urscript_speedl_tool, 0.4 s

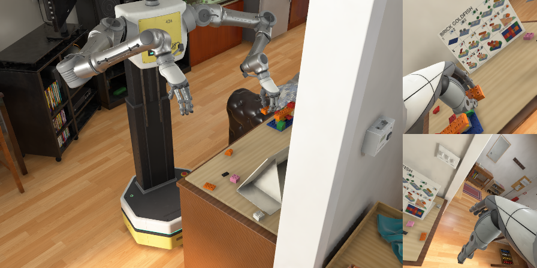R -87 731 1259, 0 100 0, 53 0 -85, 104, tips 9 -10 133, 25 112 135, 7 113 135, -11 113 131. L 310 1022 1695, -1 100 0, -58 0 81, 25, tips 15 -28 134, 26 -69 135, 7 -70 135, -11 -46 61. Base. Camera 1187, -1 57 82, 100 2 0

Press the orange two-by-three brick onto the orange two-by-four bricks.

speedl(in_tool([0.001, 0.000, 0.000, 0.00, 0.00, 0.00]), a=5) # right
rq_move(0) # right
set_thumb([0.000, 0.000, 0.000]) # right
set_index([0.000, 0.000, 0.000]) # right
set_middle([0.000, 0.000, 0.000]) # right
set_ring([0.000, 0.000, 0.000]) # right
speedl(in_tool([-0.271, 0.040, -0.029, 0.01, 0.00, -0.27]), a=5) # left
rq_move(229) # left
set_thumb([0.000, 0.000, 0.000]) # left
set_index([0.000, 0.000, 0.000]) # left
set_middle([0.000, 0.000, 0.000]) # left
set_ring([0.000, 0.000, 0.000]) # left
set_base([0.000, 0.000, 0.000])
